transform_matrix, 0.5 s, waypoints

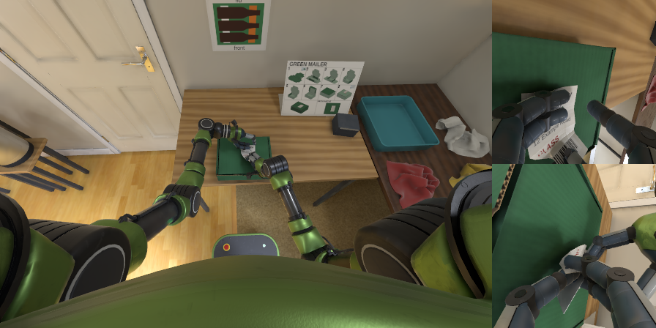R 512 -21 111, 73 45 -51, 43 28 86, 0, tips 0 -2 143, 12 -2 143, -12 3 144. L 590 -27 109, 0 -63 -78, -1 -78 63, 20, tips 0 24 145, 12 -13 143, -12 -14 144. Base. Camera 91 28 884, 45 -3 -89, -4 -100 2
right matrix: -0.530 0.429 0.732 0.512 0.848 0.278 0.451 -0.021 -0.010 0.860 -0.511 0.111; gripper: 0.000; thumb: 0.000 -0.002 0.143; index: 0.012 -0.002 0.143; middle: -0.012 0.003 0.144
left matrix: 1.000 -0.012 -0.003 0.590 -0.011 -0.777 -0.629 -0.027 0.006 0.629 -0.777 0.109; gripper: 0.020; thumb: 0.000 0.024 0.145; index: 0.012 -0.013 0.143; middle: -0.012 -0.014 0.144
base: 0.000 0.000 0.000

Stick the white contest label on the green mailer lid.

right matrix: -0.532 0.429 0.730 0.514 0.847 0.265 0.461 -0.020 0.004 0.864 -0.504 0.115; thumb: 0.000 0.009 0.137; index: 0.012 -0.009 0.139; middle: -0.012 -0.010 0.137
left matrix: 1.000 -0.011 -0.012 0.588 -0.016 -0.768 -0.640 -0.030 -0.002 0.640 -0.768 0.097; gripper: 0.044; index: 0.012 -0.039 0.149; middle: -0.012 -0.036 0.149
